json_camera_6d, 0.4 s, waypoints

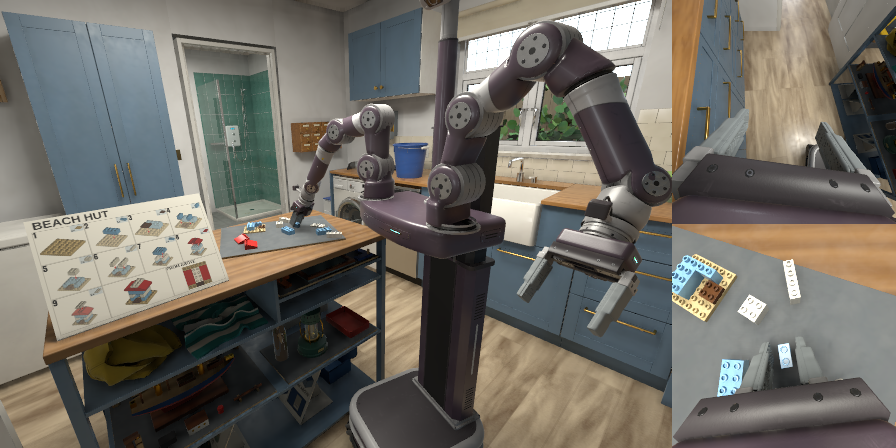R -188 -11 1454, -40 70 59, 62 -27 74, 33. L 340 128 475, -57 82 -5, -41 -23 88, 94. Base. Camera 464, -4 -95 -31
{"right": {"position": [-0.188, -0.011, 1.454], "rotation": [-0.675, -0.661, 0.328, 0.620, -0.267, 0.738], "gripper": 0.033}, "left": {"position": [0.340, 0.128, 0.475], "rotation": [-0.713, -0.522, -0.469, -0.409, -0.234, 0.882], "gripper": 0.094}, "base": [0.000, 0.000, 0.000]}

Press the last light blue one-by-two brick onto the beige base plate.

{"right": {"position": [-0.188, -0.011, 1.454], "rotation": [-0.674, -0.663, 0.326, 0.620, -0.267, 0.738], "gripper": 0.007}, "left": {"position": [0.341, 0.128, 0.475], "rotation": [-0.712, -0.522, -0.469, -0.409, -0.234, 0.882], "gripper": 0.094}, "base": [0.000, 0.000, 0.000]}
